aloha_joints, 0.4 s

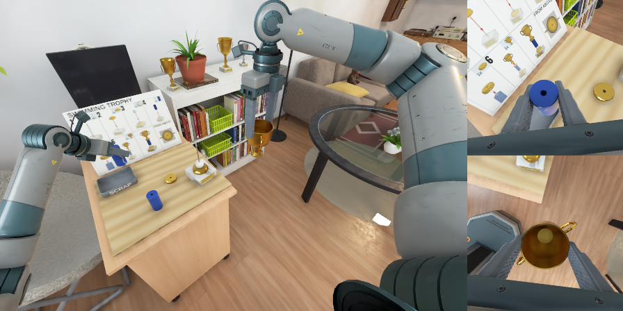R joints 108 50 -85 109 -73 103 -142, 543 -274 336, 0 0 -100, 41 -91 0, 80. L joints 50 23 -25 91 -136 85 1, 805 188 166, 58 -33 -75, -49 -87 0, 38. Torso joints 652. Camera 135 -31 635, 70 -27 -66, -36 -93 0
[0.870, 0.407, -0.445, 1.595, -2.381, 1.480, 0.011, 0.30, 1.880, 0.871, -1.489, 1.905, -1.272, 1.796, -2.484, 0.63, 0.652]

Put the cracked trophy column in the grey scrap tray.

[0.788, 0.455, -0.422, 1.516, -2.402, 1.350, -0.031, 0.00, 1.880, 0.870, -1.489, 1.904, -1.272, 1.797, -2.485, 0.55, 0.652]
